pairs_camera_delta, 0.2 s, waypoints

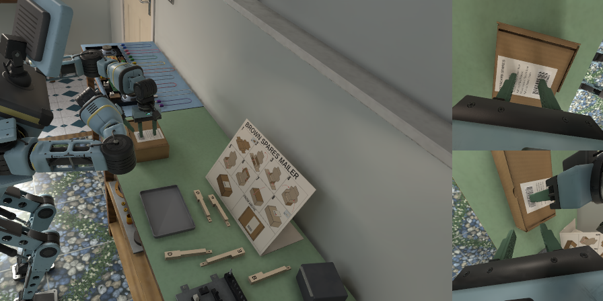R -400 -69 1454, 42 54 73, 82 -58 -4, 50. L -334 -74 1562, -8 82 57, -91 18 -37, 46. Base. Camera 1017, 14 -78 -61

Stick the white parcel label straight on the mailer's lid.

R: position x=+1 y=+0 z=+1 rotation rx=-0.3 ry=+0.1 rz=-0.1 | L: position x=-1 y=-1 z=-1 rotation rx=-0.1 ry=-0.2 rz=+0.2 grip=+1 | base forward=+0 left=+0 turn_left=+0.0
